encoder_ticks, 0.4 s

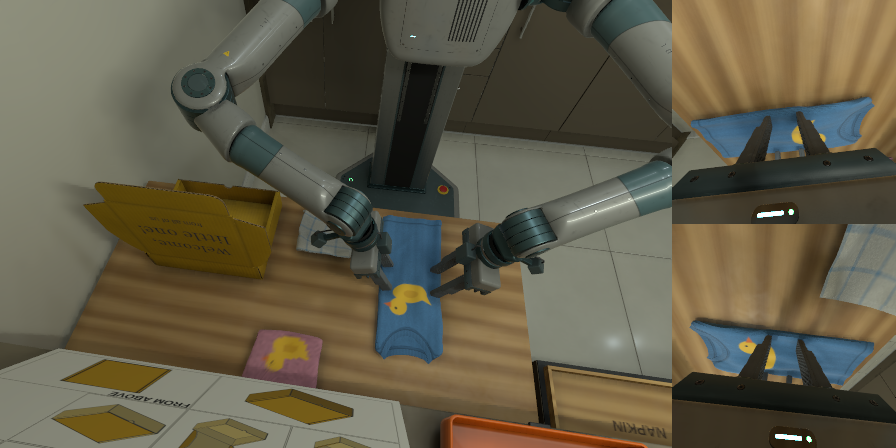R joints 77 33 -96 97 -92 59 -28, 604 -64 28, 0 38 -93, -100 0 0, 46. L joints 84 31 -106 96 -87 52 -27, 605 51 28, -1 -38 -93, 100 1 -1, 46. Torso joints 697. Base. Camera 979 -135 835, -52 -6 -85, -13 99 1
2926,2427,954,3153,998,2714,1726,46,2998,2396,845,3144,1053,2636,1742,46,697,0,0,2048

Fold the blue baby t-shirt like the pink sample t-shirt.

2922,2427,954,3153,994,2708,1720,46,2994,2397,844,3145,1046,2629,1747,46,697,0,0,2048
